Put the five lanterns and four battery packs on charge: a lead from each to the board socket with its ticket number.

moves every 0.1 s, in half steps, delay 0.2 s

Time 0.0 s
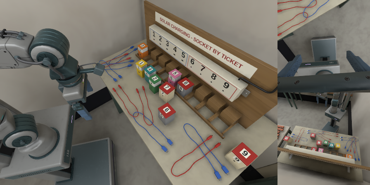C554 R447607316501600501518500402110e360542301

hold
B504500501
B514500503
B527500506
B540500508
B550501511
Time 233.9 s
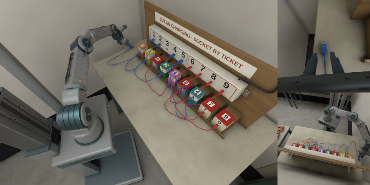C554 R458689515540585536566500425031e410615413

hold
R498496499
R498488499
R498480496
R501494498
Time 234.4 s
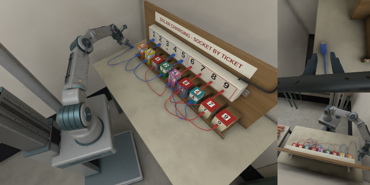C554 R458689515540585536566500425031e410615413

R502514501
R503518502
hold
hold
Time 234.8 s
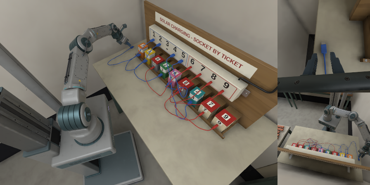C554 R458688515540585536566500425031e410614413

hold
R500500500
R503508502
R509520508
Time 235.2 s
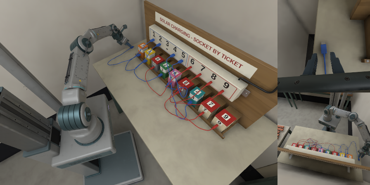C554 R458689515540585536566500425031e410615413

R514530511
R516534512
R512526510
R507516507
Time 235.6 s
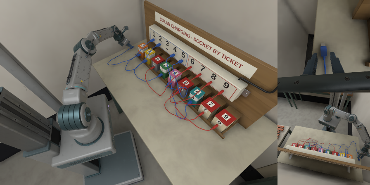C554 R460693517540585536566500425031e413619414

R501506503500500500469
R500500500
hold
hold
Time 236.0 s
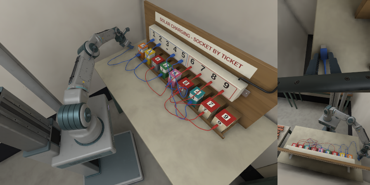C554 R462697518540585535566500425022e416625415

R498490496
R489478491
R478458472
R466444445500502500500
